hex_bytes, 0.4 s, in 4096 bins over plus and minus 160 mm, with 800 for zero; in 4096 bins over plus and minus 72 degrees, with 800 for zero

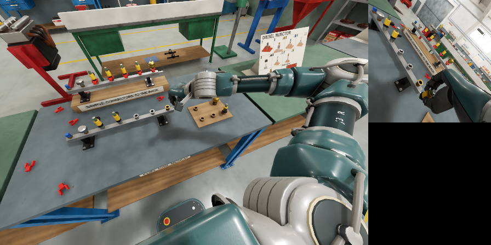R -35 411 413, -8 98 20, -73 -19 65, 11, tips 15 32 124, 23 58 125, 5 58 125, -10 43 56, -22 42 51. Base. Camera 553, 0 80 60, 100 0 0

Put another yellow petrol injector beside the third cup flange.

AE1ADA743836864491FFF800800800800800800800800800800800800800800800800800800
